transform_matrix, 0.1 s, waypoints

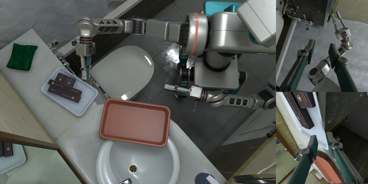R 318 -819 48, 79 -2 -62, -58 33 -75, 22. L 352 -364 15, -20 -97 -10, 1 -11 99, 34. Camera 762 -509 1230, -30 -2 -95, -6 100 0
right matrix: -0.222 -0.576 0.787 0.318 -0.942 0.334 -0.021 -0.819 -0.251 -0.746 -0.617 0.048; gripper: 0.022
left matrix: 0.979 0.012 -0.205 0.352 -0.202 -0.107 -0.973 -0.364 -0.034 0.994 -0.103 0.015; gripper: 0.034

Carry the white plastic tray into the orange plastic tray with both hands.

right matrix: -0.221 -0.577 0.786 0.319 -0.942 0.334 -0.020 -0.829 -0.251 -0.745 -0.618 0.043
left matrix: 0.979 0.010 -0.205 0.353 -0.203 -0.105 -0.974 -0.364 -0.031 0.994 -0.100 0.015
